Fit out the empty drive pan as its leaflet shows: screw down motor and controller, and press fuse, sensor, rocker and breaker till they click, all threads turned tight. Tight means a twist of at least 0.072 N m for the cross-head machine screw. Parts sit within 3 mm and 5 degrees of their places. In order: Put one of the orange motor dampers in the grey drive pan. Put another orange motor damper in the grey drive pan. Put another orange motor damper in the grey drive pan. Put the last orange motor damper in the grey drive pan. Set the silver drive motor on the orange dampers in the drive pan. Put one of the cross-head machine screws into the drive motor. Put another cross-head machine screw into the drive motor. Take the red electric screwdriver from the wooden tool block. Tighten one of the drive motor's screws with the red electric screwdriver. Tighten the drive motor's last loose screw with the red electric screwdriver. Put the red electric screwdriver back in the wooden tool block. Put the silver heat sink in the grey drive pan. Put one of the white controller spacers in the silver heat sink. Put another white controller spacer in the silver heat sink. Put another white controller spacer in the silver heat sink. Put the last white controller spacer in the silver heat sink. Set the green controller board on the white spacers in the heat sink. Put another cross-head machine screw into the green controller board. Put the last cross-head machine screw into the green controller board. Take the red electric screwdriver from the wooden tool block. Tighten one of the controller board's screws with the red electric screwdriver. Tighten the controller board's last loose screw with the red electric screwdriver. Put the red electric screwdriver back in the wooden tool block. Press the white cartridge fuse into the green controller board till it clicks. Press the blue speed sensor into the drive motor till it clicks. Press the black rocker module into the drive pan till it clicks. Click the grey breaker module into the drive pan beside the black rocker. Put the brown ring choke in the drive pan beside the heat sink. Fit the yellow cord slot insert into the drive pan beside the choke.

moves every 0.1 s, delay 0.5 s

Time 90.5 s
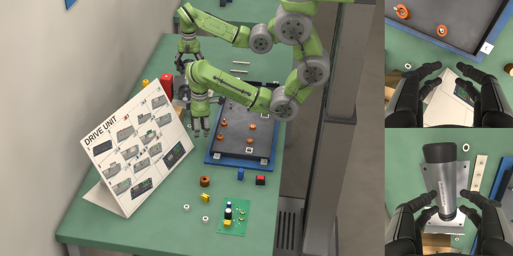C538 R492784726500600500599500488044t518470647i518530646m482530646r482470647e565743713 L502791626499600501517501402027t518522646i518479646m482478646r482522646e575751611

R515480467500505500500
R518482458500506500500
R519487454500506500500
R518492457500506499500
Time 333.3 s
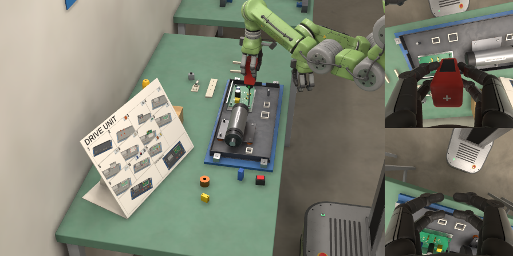C538 R606785687504600501515500401014t519485631i518515631m482515630r482485631e677743694 L553759680501600502462502407032t519523646i518475645m482475646r482526646e608717631

Li501547473m501549471r501452472
L502508498i501547473m501549471r501452472
Li501547473m501549471r501452472
L502509498i501547473m501549471r501452472
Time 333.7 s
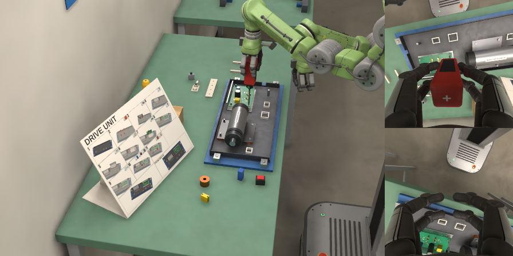C538 R606785687504600501515500401014t519485631i518515631m482515630r482485631e677743694 L553760680502600502462503408032t518523646i518475645m482475646r482526646e608717631

L501509498499501500500i501547473m501549471r501452472
Li501547473m501549471r501452472
L502508498i501547473m501549471r501452472
Li501547473m501549471r501452472
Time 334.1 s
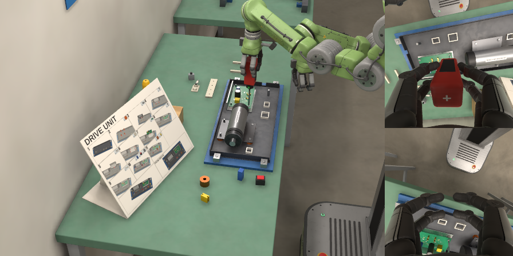C538 R606785687504600501515500401014t519485631i518515631m482515630r482485631e677743694 L553760680502600502462503408032t518523646i518475645m482475646r482526646e608718631

Li501547473m501549471r501452472
L501508498i501547473m501549471r501452472
L501508498500501499500i501547472m501549470r501452471
Li501547472m501549470r501452471
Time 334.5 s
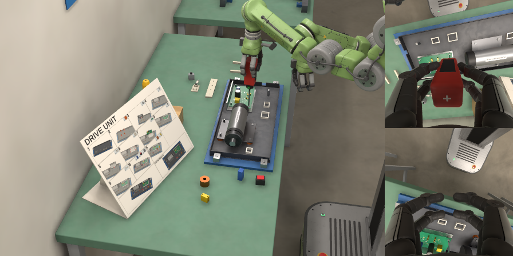C538 R606785687504600501515500401014t519485631i518515631m482515630r482485631e677743694 L553760680501600502461502408032t518523646i518475645m482475646r482526646e609718631

Li501547472m501549470r501452471
L502508498i501547472m501549470r501452471
Li501547472m501549470r501452471
L500499499500500500500i501547472m501549471r501452472
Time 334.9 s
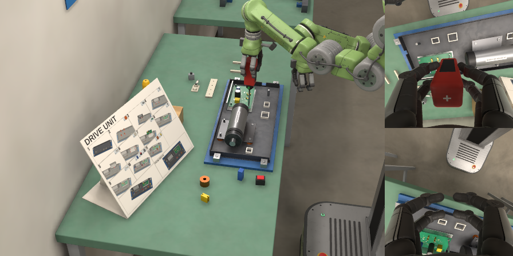C538 R606785687504600501515500401014t519485631i518515631m482515630r482485631e677743694 L553760680501600502461502408032t518523646i518475645m482475646r482526646e608718631

Lt500468484i501548472m501548471r501452472
Li501548472m501548471r501452472
Li501548471m501548471r501451470
Li502548471m502548471r501451470
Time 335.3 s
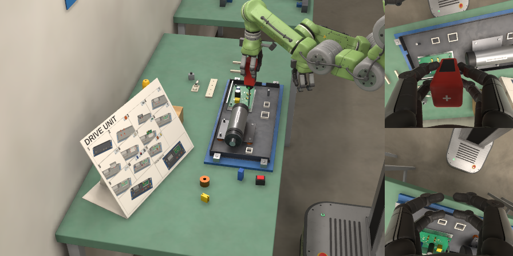C538 R606785687504600501515500401014t519485631i518515631m482515630r482485631e677743694 L553760680501600502461503408032t518523646i518475645m482475646r482526645e608718631

Li502548471m502548471r502451470
R498500504500501499500 Li502548471m502548471r502451470
R493499511501502499500e491493498 Li502548471m502548471r502451470e500501500
R486499520501503498500 Li502548471m502548471r502451470
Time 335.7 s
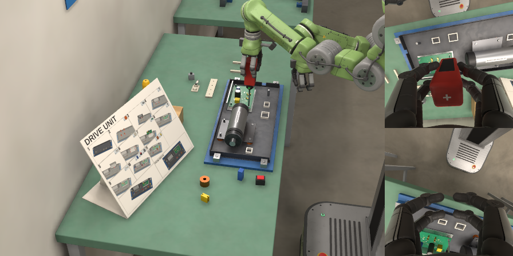C538 R605785687504600501515500401014t519485631i518515631m482515630r482485631e677743694 L553760680502600502463503407032t519522645i518474646m482476646r482526646e609718631

R479501529500503497500 Li502548471m502548471r502451470
R475501536500504497500 L501494499i502548471m502548471r502451470
R475500540500506497500 L501488500i502548471m502548471r502451470
R480498543499511498500 L501478503i502548471m502548471r502451470
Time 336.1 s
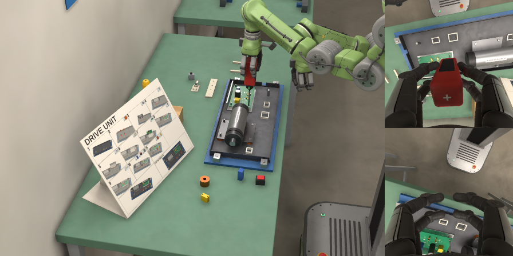C538 R603785691506600501513500401015t519485631i518515631m482515630r482485631e675742694 L553760680502600502463503407032t519522645i518474645m482476646r482526646e608718631

R488496546499516499500 L503467508t499467483i500547473r500452473
R499494547501519501500 L507463524
R510493547502521502500 L514475539
R516495547502523503500 L517500546
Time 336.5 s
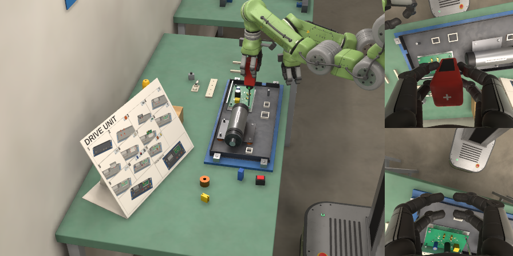C538 R592786707512599499505498400015t519485631i518515631m482515630r482485631e662739694 L553760680503600502463502407032t519523646i518474646m482476646r482527646e609718631

R517496546503523504500 L513505549
R518497545503521504500 L510509544500499499500
R520497543504520504500 L508511536
R520496537504519503500 L507510524
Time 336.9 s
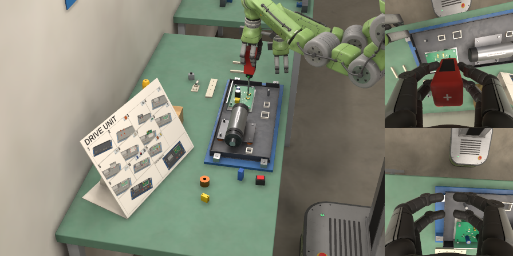C538 R592784725510599495480498402015t519485631i518515631m482515630r482485631e655738699 L555750690501600503461503408032t518523646i518475646m482476646r482527646e607711637

R518496531504516502500 L507508512
R513497522503512501500 L505504504
R508498513502508500500
R504498507501504500500 L501500498
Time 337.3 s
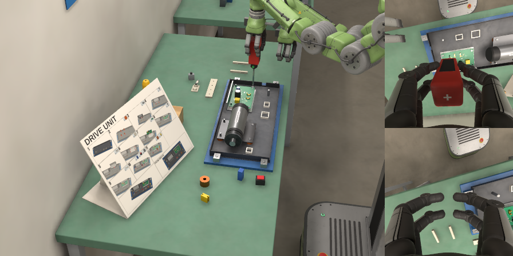C538 R600783748502600497446498416015t519485631i518515631m482515630r482485631e657741702 L559754712502600501462502408032t518523646i518475646m482476646r482527646e605708650

hold
hold
R500499498501500500500
R501499498 L502498498
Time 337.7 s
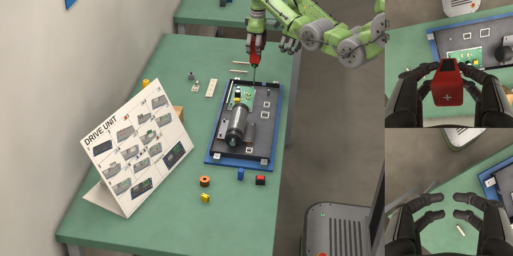C538 R605782757500600499434499425015t519485631i518515631m482515630r482485631e657742705 L561755714502600502462503408032t518523646i518475646m482476646r482527646e606708653

hold
hold
hold
hold
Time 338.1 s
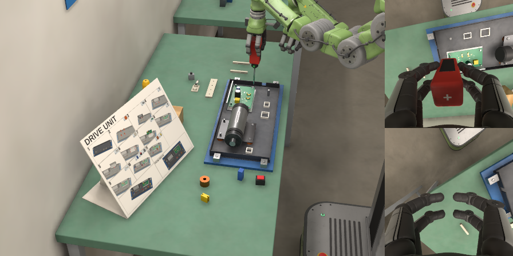C538 R605782758500600500433500426015t519485631i518515631m482515630r482485631e656742705 L560756714502600502462503408032t518523646i518475646m482476646r482527646e606708652

hold
hold
R501499498
hold
R501498498
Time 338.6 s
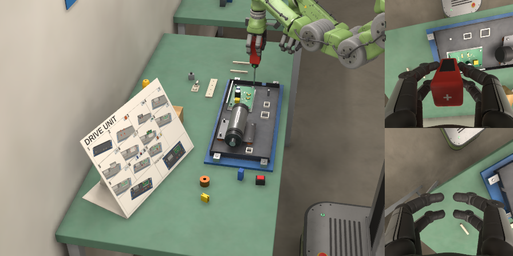C538 R605782758500600500433500426015t519485631i518515631m482515630r482485631e657742705 L560756714502600502462503408032t518523646i518475646m482476646r482527646e606709652

hold
hold
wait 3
L500502499
L499505500499500501500
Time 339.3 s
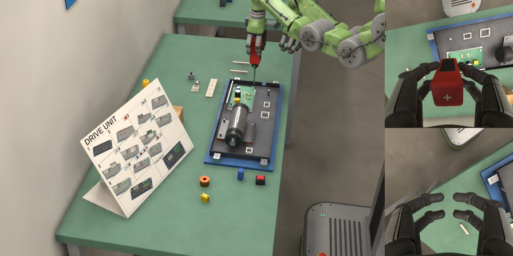C538 R605782757500600500433500426015t519485631i518515631m482515630r482485631e657742705 L560756714502600502462503408032t518523646i518475646m482476646r482527646e606709652

hold
L501499499
hold
hold
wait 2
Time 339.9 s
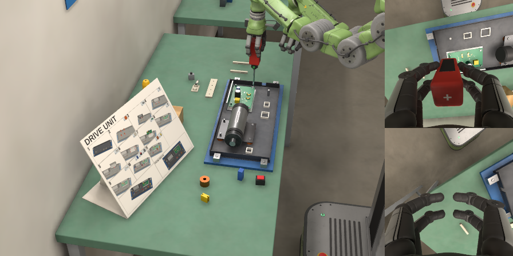C538 R605782757500600500433500426015t519485631i518515631m482515630r482485631e657742705 L560758714502600501462502408032t518523646i518475646m482476646r482527646e606709653

hold
L501501498
L501504498
L501505498
L501505498
L502506498500501500500
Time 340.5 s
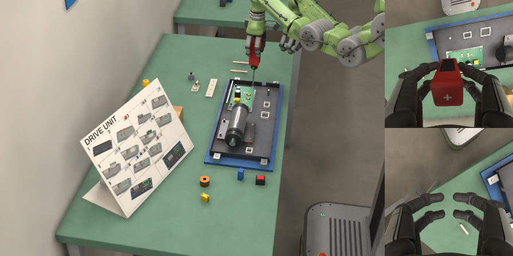C538 R605782757500600500433500426015t519485631i518515631m482515630r482485631e657742705 L560758714501600501462502408032t518523646i518475646m482476646r482527646e606709653

R500500499 L502507498
L501508498
L501508498
hold
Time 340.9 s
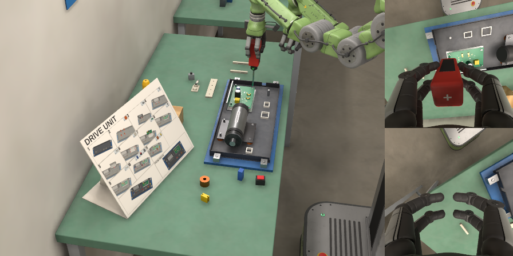C538 R605782757500600500433500426015t519485631i518515631m482515630r482485631e657742705 L560759715501600502462502408032t518523646i518475645m482476646r482527646e606710653

hold
L502509497
hold
hold
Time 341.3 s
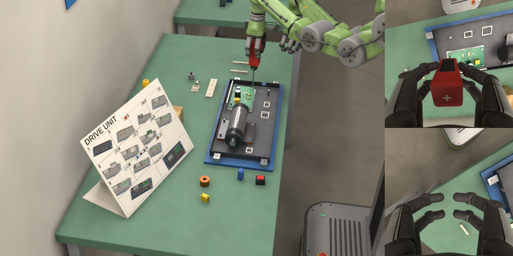C538 R605782757500600500433500426015t519485631i518515631m482515630r482485631e656742705 L560759715501600502461502408032t518523645i518475645m482476646r482526646e606710653

hold
hold
hold
hold
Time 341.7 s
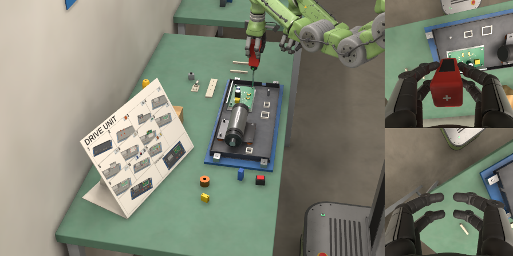C538 R605782757500600500433500426015t519485631i518515631m482515630r482485631e656742705 L560759715501600502461502408032t518523645i518475645m482476646r482526646e606710653

hold
L501509497500501499500
hold
L502508497
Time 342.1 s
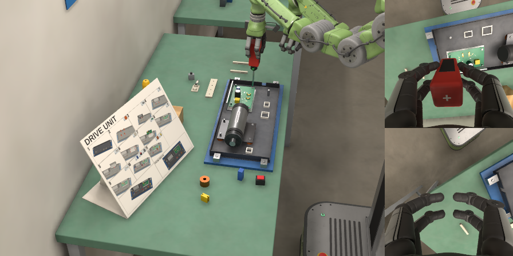C538 R605782757500600500433500426015t519485631i518515631m482515630r482485631e656742705 L560759715501600502461502408032t518523645i518475645m482476646r482526646e606710653

hold
L502508498
L502509498
hold
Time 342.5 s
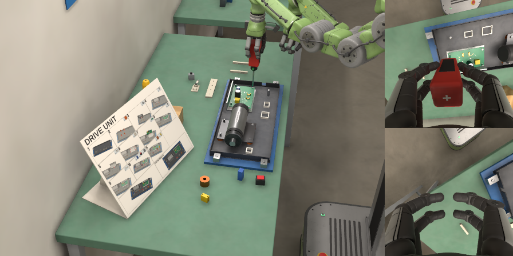C538 R605782757500600500433500426015t519485631i518515631m482515630r482485631e656742705 L560760715501600502460503408032t518523645i518475645m482476646r482526646e605710653

hold
hold
hold
hold
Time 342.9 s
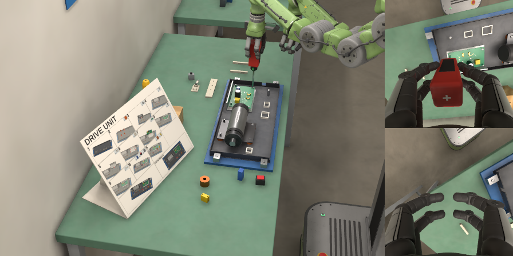C538 R605782757500600500433500426015t519485631i518515631m482515630r482485631e656742705 L560760715501600502460502408032t518523645i518475645m482476646r482526646e605710653

L502509497499501500500
hold
hold
hold
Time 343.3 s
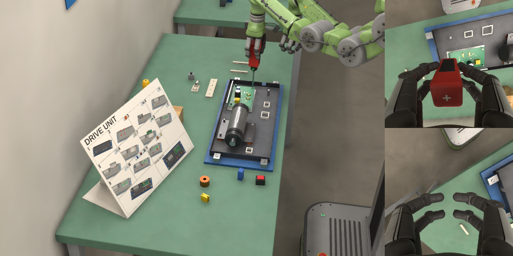C538 R605782757500600500433500426015t519485631i518515631m482515630r482485631e656742705 L560760715501600502460502408032t518523645i518475645m482476646r482526646e606710653

L501509497
L501509497500501499500
hold
L500499499500500500500
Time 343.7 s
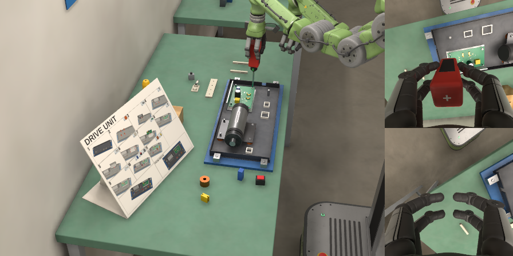C538 R605782757500600500433500426015t519485631i518515631m482515630r482485631e656742705 L560760715501600502460502408032t518523645i518475645m482476646r482527646e606710653

hold
Li500548472m500547471r500451472
hold
hold
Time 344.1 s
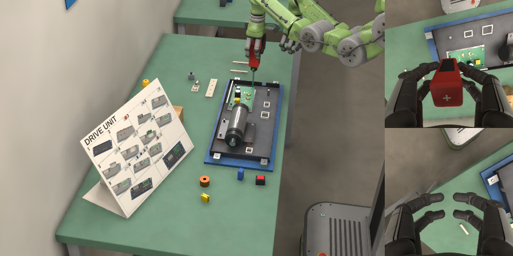C538 R605782757500600500433500426015t519485631i518515631m482515630r482485631e656742705 L560760715501600502460502408032t519522645i518474645m482476646r482527646e606710653

L501493499
L501486498
L499474496
L496462490
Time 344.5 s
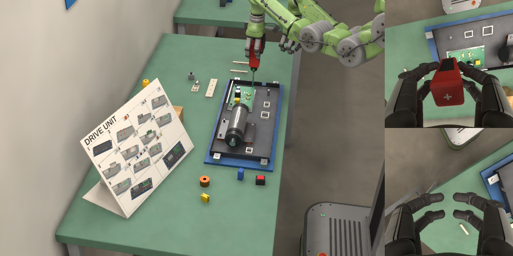C538 R605782757500600500433500426015t519485631i518515631m482515630r482485631e657742705 L560760715501600502462502408032t520522645i518474645m482478646r482527646e606710653

L488454476502503502500
L486471458500504500500
L480485452499504499500
L475489453499504499500
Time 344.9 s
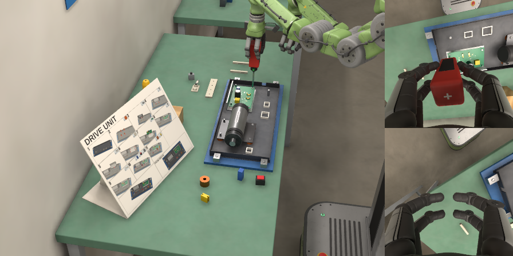C538 R604782758500600500433500426015t519485631i518515631m482515630r482485631e657742705 L560760715502600501462502408032t520522645i518474646m482477646r482527646e606710653

L474493454498503499500
L475494453498503500500
L477494452499503500500
L479494451500503499500
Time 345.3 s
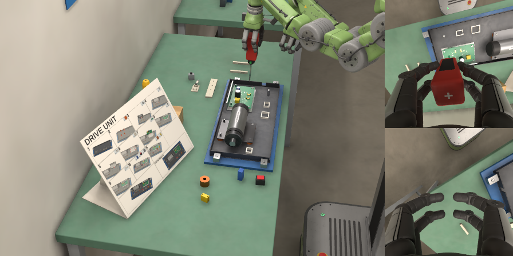C538 R605781757500600500433500426015t519485631i518515631m482515630r482485631e657742705 L554746703500600503458503409032t520522646i518474646m482477646r482527646e603706645

L479494450499503500500
L477495450499503500500
L476495451
L476496452499502500500
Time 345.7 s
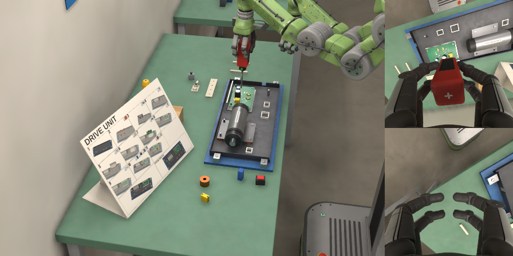C538 R604782758500600500433500426015t519485631i518515631m482515630r482485631e657742705 L541743681501600502453502412032t520522646i518474646m482477646r482527646e600704634

L477498452499503500500
L477497453500503500500
L478498453500503500500
L478500453499503500500
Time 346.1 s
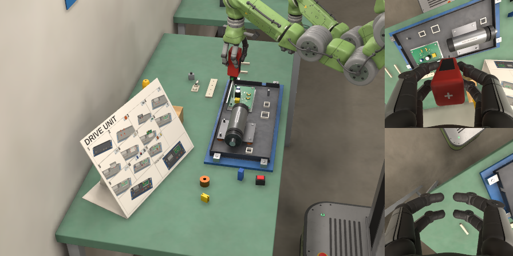C538 R605782757500600500433500426015t519485631i518515631m482515630r482485631e657742705 L531741660501600502449503414032t520522646i518474646m482477646r482527646e596702624

L480503457499503501500
L484504465500502501500
L489504476
L494502485500501501500
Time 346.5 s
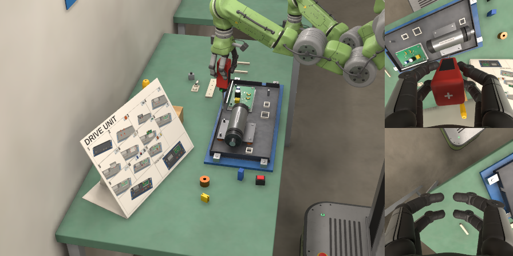C538 R605782757500600500433500426015t519485631i518515631m482515630r482485631e657742705 L522741642502600502446503416032t520522646i518474646m482477646r482527646e590700615

L499500493
L501499498
hold
hold
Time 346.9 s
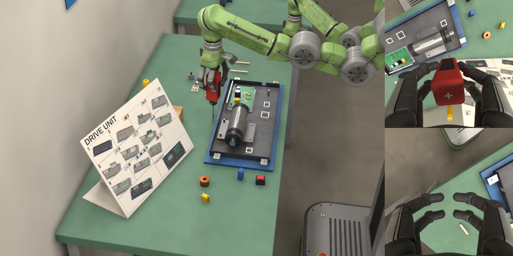C538 R605782757500600500433500426015t519485631i518515631m482515630r482485631e657742705 L513743625502600502443503418032t520522646i518474646m482477646r482527646e585699609

hold
hold
B502498500
B506493500
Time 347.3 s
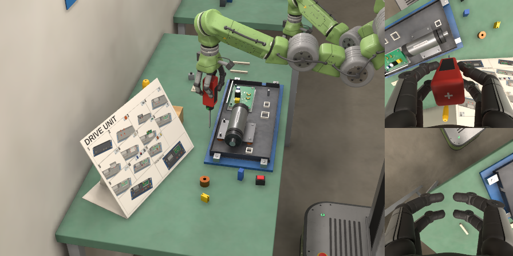C538 R605782757500600500433500426015t519485631i518515631m482515630r482485631e657742705 L512744622502600502442502418032t520522646i518474646m482477646r482527646e585700608

B512485500
B519476500
B526468499
B531462499
B536457499
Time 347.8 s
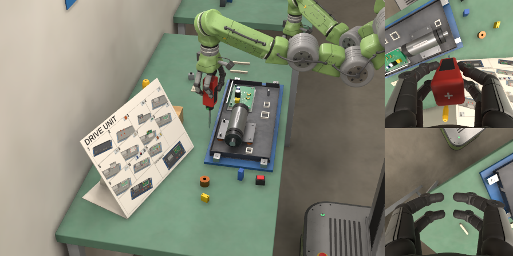C538 R604781758500600500433500426015t519485631i518515631m482515630r482485631e656742706 L512744623501600502442502418032t520522646i518474646m482477646r482527646e584700609

B539453499
B541451499
B542449500
B542449500
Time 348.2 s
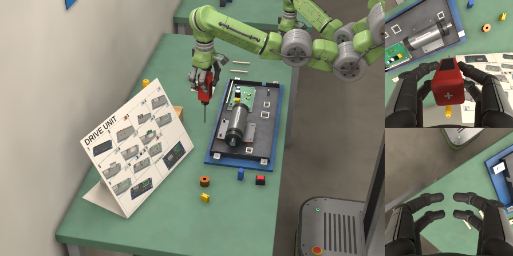C538 R598781770500600500433500426015t519485631i518515631m482515630r482485631e648742721 L505743635501600502442502419032t520522646i518474646m482477646r482527646e576700624

B541449499
B540452499
B537456499
B532461499
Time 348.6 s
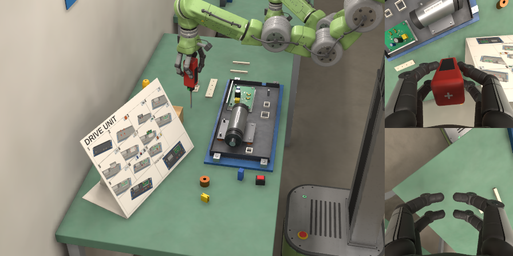C538 R585782795500600500432500426015t519485631i518515631m482515630r482485631e635742745 L492744660502600502442502419032t520522646i518474646m482477646r482527646e563700649

B527466499
L504497495500500500500 B522473500
L504497496 B516481500
B509489500
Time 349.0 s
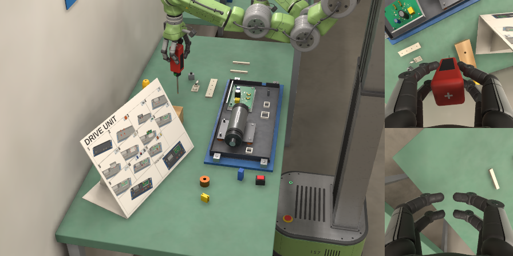C538 R572782820500600500432500426015t519485631i518515631m482515630r482485631e622742769 L478744686501600501442502419032t520522646i518474646m482477646r482527646e550700673

hold
hold
hold
hold
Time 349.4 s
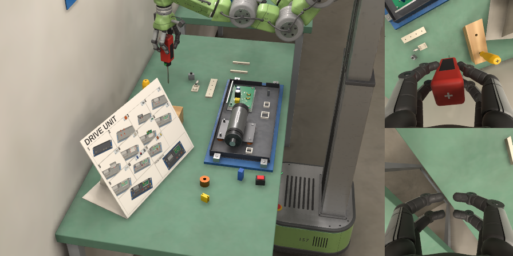C538 R563782837500600500432500426015t519485631i518515631m482515630r482485631e615742783 L470744703502600501442502419032t520522646i518474646m482477646r482527646e543700687

hold
hold
hold
hold
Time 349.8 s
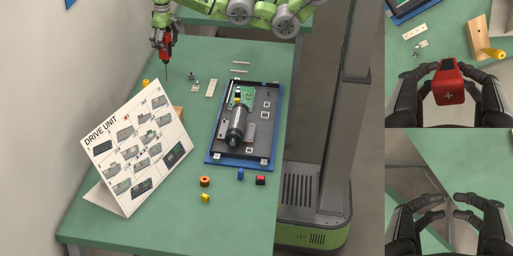C538 R563782837500600500432500427015t519485631i518515631m482515630r482485631e615742784 L469743703502600501442502419032t520522646i518474646m482477646r482527646e542700688

hold
hold
L502494493500499500500
L503491487500498500500
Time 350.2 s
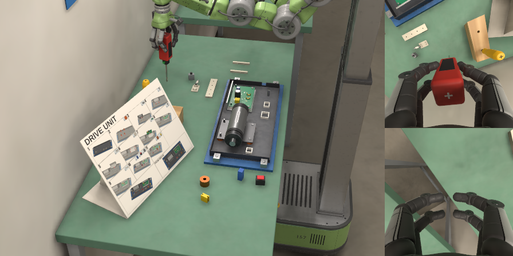C538 R563782837500600500432500427015t519485631i518515631m482515630r482485631e614742785 L469744703502600501442502419032t520522646i518474646m482477646r482527646e542700688

L504490476500497500500
L505492466500495500500
L505496458500494500500
L506500454500494500500
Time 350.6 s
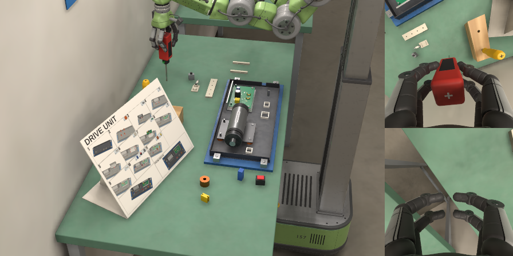C538 R563782837500600500432500427015t519485631i518515631m482515630r482485631e615742784 L470743703502600501442502419032t520522646i518474646m482477646r482527646e542699688

L506504454500494500500
L506508456500494500500
L505510462500495500500
L504510470500496500500
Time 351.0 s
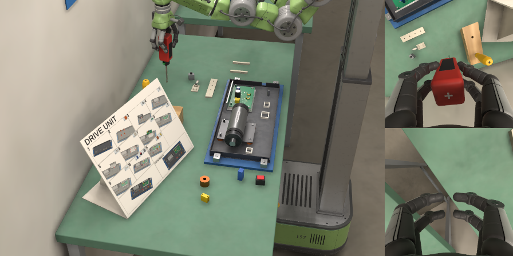C538 R563782837500600500432500427015t519485631i518515631m482515630r482485631e614742785 L471740691501600501447502415032t520522646i518474646m482477646r482527646e544699681

L504509481500497499500
L503506489
hold
L502499499
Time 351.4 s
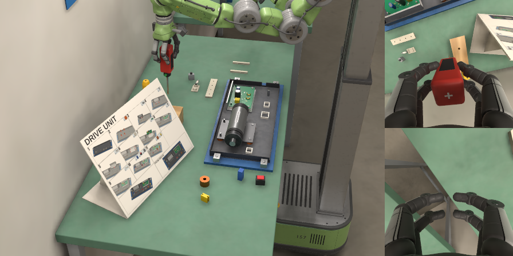C538 R563782837500600500432500427015t519485631i518515631m482515630r482485631e614742785 L473743672501600502455502411032t520522646i518474646m482477646r482527646e547702673

hold
hold
hold
hold
